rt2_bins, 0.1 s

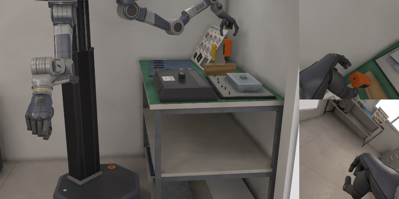R 533 -634 78, 0 0 -100, 73 -69 0, 4, tips 18 33 106, 18 61 108, 7 43 74, -10 40 66, -22 39 60. L 384 780 258, 0 0 -100, -70 -71 0, 64, tips 15 -7 124, 24 -87 125, 6 -86 125, -10 -40 67, -21 -39 60. Base. Camera 1451 -1199 525, -62 72 -30, 76 65 -1

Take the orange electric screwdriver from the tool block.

0 128 128 128 128 128 128 243 128 128 128 128 128 128 128 128 128 128 128 128 128 128 128 128 128 126 128 127 128 84 128 128 128 128 128 128 128 128 128 128 128 128 128 128 128 128 128 128
